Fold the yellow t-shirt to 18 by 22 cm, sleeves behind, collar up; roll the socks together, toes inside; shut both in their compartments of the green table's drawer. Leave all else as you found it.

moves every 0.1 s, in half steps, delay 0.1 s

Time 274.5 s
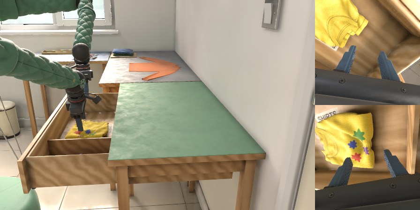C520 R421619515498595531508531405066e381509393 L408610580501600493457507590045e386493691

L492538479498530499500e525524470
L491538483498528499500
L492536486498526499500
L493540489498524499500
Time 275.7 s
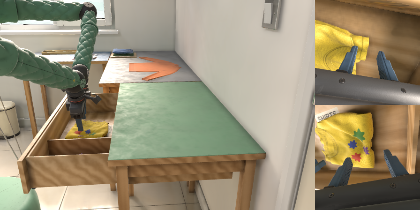C520 R421618515498595531508531405066e381509393 L405633573500600491499509600042e392508682

hold
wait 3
L498498503
hold
hold
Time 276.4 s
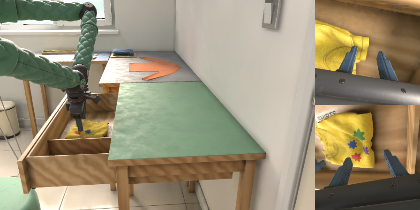C520 R421619515498595531508531405066e382509393 L405632573500600491499509600042e392508683

hold
L494510499500496504496
L492524498499494509494
L494534499498494508500
L498536499
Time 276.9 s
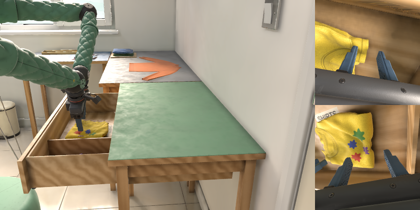C520 R421618515498595531508531405066e382509393 L404635573497600491496509599035e393510682

L498530496497500501500
L498524496
L498514499
L497508501498500499491
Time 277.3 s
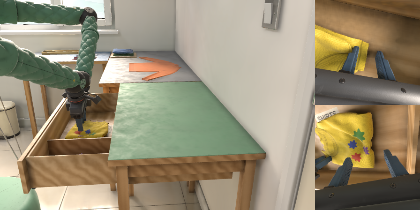C520 R421618515498595531508531405066e382509393 L404642572495599489495511599036e393516681

L497508498
L499508495496500500484
L498508487493500500500
L499508490493500500493
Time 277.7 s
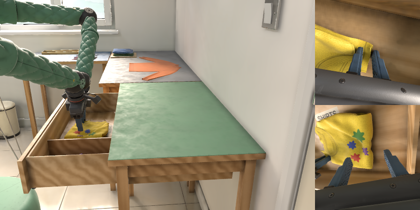C520 R421618515498595531508531405066e382509393 L404642572496599488495511599020e393516681

L497508489493500500500
L496508491496500500493
L496508491497500501493
L497508494
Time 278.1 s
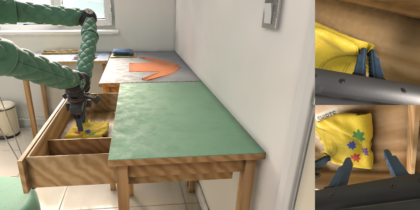C520 R421619515498595531508531405066e382509393 L405642569496599484494515599006e392518682

L497508494
hold
hold
hold
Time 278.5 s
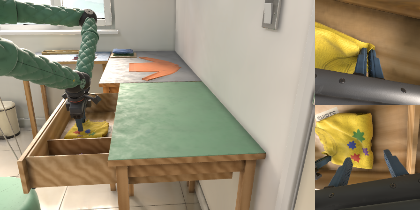C520 R421618515498595531508531405066e382509393 L405642568496599484494516599006e393518681

hold
L495502501498500503500e502502497
L495498501496500507500e501500498
L492496502497500510500
L492492502497500510500
L489492503497500512495
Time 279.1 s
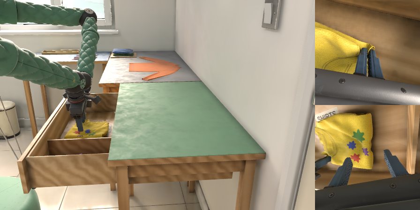C520 R421619515498595531508531405066e382509393 L404641569491598482493517598004e392517682

L487494502497498512500
L485496502496496514500
L481496500498494515500
L478496501498492515500
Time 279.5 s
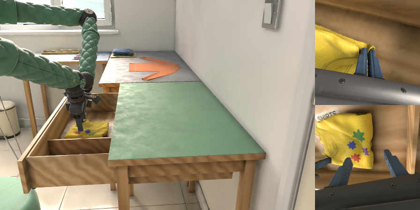C520 R421618515498595531508531405066e382509393 L402641569483597480491519598004e391518683

L478496501498492515500
L478498501498492515500
L479498499498492515500e499514497
L481498500499494513500e500514496
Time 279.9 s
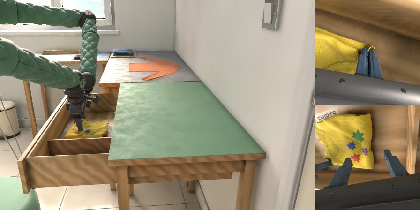C520 R421618515498595531508531405066e382509393 L398640569474594478483518597002e390520685

L486498501499494509500
L490500501500496504500
hold
hold
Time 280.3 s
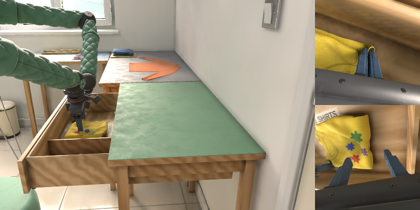C520 R421619515498595531508531405066e382509393 L395640569469592476478517596002e390521685

L495500504502502501510
L493502508503502502517
L494502510504502500500
L496500511506502501511
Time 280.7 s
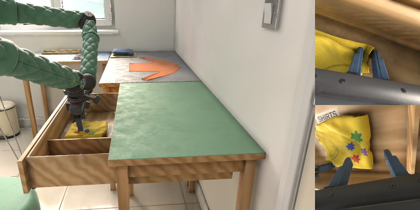C520 R421618515498595531508531405066e382509393 L395641569467592478479516596019e390521685

L496500514507502500500
L496500514507502500510
L495498516509504501500
L495498516508504502510
